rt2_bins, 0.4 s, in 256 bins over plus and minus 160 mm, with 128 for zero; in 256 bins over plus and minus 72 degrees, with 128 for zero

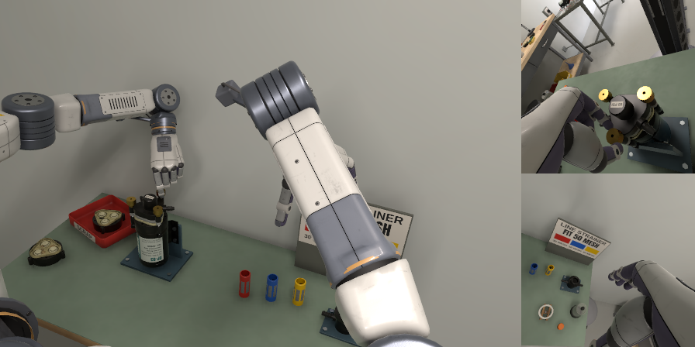R 515 -217 472, 0 0 -100, 100 0 0, 96, tips 15 -12 123, 21 106 124, 4 106 125, -13 107 122, -28 104 102. L 621 282 207, 0 -1 -100, 58 81 0, 11, tips 16 -28 124, 16 -64 124, 7 -45 63, -10 -43 56, -22 -42 51. Camera 13 -544 875, 66 55 -52, 67 -74 6

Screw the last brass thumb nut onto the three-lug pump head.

0 128 128 128 128 128 128 0 128 128 128 128 128 128 128 128 128 128 128 128 128 128 128 129 128 131 128 127 212 229 128 128 128 128 128 128 128 128 128 128 128 128 128 128 128
